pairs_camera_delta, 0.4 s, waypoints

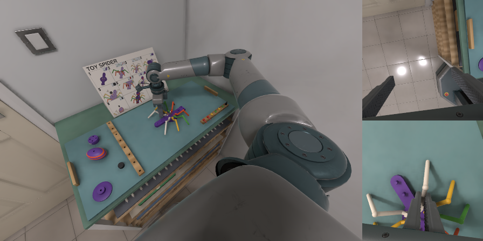R -116 -37 749, -1 65 76, -9 -76 64, 8. L -573 233 257, 0 65 76, 78 -48 41, 128. Base. Head -39 49. Camera 1383, 0 -65 -76

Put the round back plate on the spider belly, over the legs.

R: position x=+0 y=+1 z=+0 rotation rx=-0.1 ry=-0.1 rz=+0.1 grip=+15 | L: position x=+0 y=+0 z=+1 rotation rx=-0.2 ry=+0.0 rz=-0.1 | base forward=+0 left=+0 turn_left=+0.0 | head pan=+0.1 tilt=+0.0
